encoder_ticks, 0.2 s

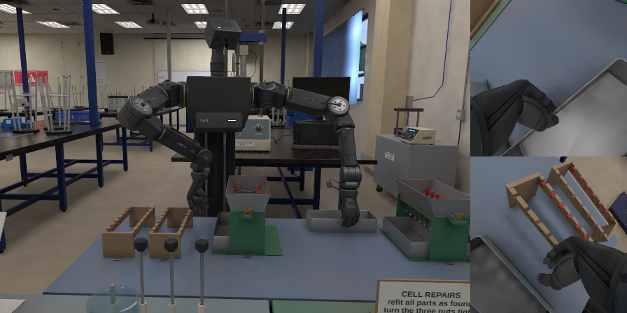R joints 81 24 -132 122 56 -65 -157, 300 -78 121, 2 50 -87, -2 -87 -50, 18, tips 13 24 104, 18 55 105, 4 54 105, -11 55 102, -24 57 92. L joints 63 74 -121 82 89 -24 0, 317 491 43, -47 8 -88, -87 14 48, 6, tips 13 -27 105, 18 -45 106, 4 -46 105, -10 -44 103, -24 -45 92. Torso joints 914. Base. Camera 1683 -149 562, -98 14 -17, 14 99 1
2967,2319,547,3440,2690,1306,257,18,13,24,104,18,55,105,4,54,105,-11,55,102,-24,57,92,2767,2895,666,2979,3066,1777,2053,6,13,-27,105,18,-45,106,4,-46,105,-10,-44,103,-24,-45,92,914,0,0,2048

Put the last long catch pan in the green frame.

2967,2319,547,3441,2689,1305,258,18,13,25,104,18,55,105,4,54,105,-11,55,102,-24,57,92,2769,2898,665,2982,3063,1775,2054,0,13,-30,104,18,-42,105,4,-43,105,-10,-41,103,-23,-43,92,914,0,0,2048
